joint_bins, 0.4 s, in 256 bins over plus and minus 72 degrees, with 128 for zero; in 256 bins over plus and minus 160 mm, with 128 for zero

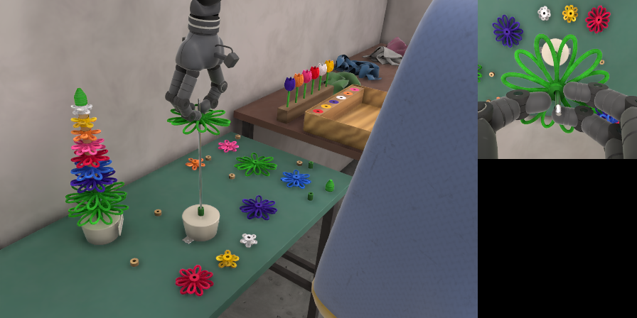R joints 127 14 -108 122 -62 20 97, 579 91 316, 9 5 -99, -21 98 3, 7, tips 0 -19 159, 15 16 161, -15 5 158. Torso joints 591. Camera -119 553 674, 67 -56 -49, -63 -78 3

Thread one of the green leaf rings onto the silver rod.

119 130 123 142 135 91 132 0 128 128 128 128 128 128 128 128 128 128
